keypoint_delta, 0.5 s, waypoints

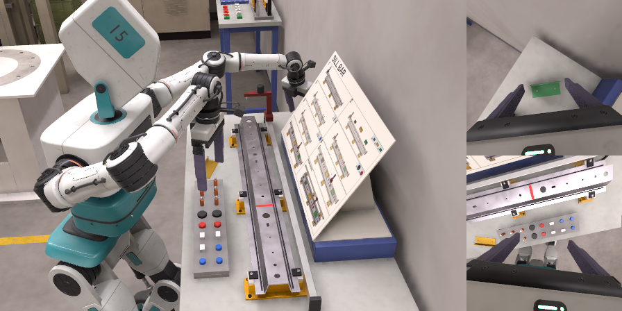R -82 751 1069, 0 100 0, -30 0 -95, 128. L 262 927 1723, 22 95 21, 70 0 -71, 108. Base. Camera 982, -2 55 84, 100 3 0

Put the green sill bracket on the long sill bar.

R500500500 L501536499 B500500500
